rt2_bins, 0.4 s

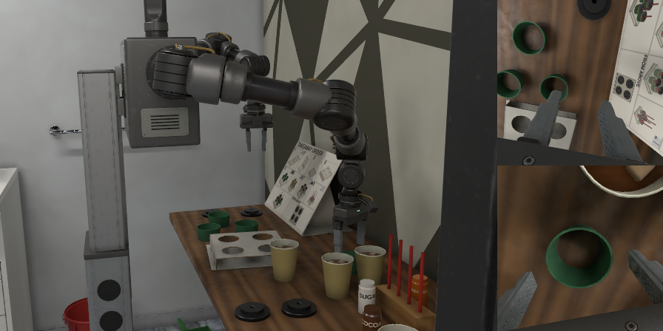R 556 -160 75, 0 0 -100, -85 -53 0, 102. L 414 330 288, 0 0 -100, 99 -10 0, 42. Base. Camera -91 -1553 614, 24 95 -20, 97 -25 -1

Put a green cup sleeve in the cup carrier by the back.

0 128 128 101 128 128 128 19 128 128 128 128 128 128 158 128 128 128
